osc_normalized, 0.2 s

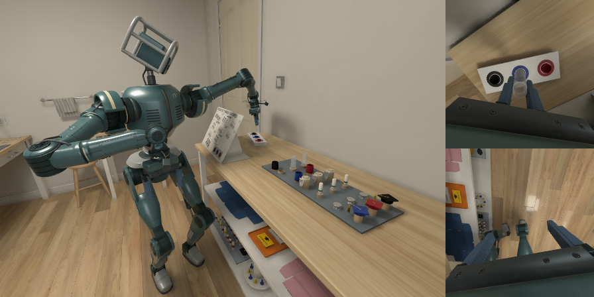R 379 -173 108, 0 0 -100, 0 -100 0, 110. L 83 745 131, 13 5 -99, 44 -90 1, 25. Base. Camera 986 -440 484, -69 63 -34, 69 73 -5

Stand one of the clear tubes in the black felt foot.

[0.000, 0.000, 0.000, 0.000, 0.000, 0.000, -1.00, -0.265, 0.135, -0.037, 0.034, -0.057, 0.005, 0.65, 0.000, 0.000, 0.000]
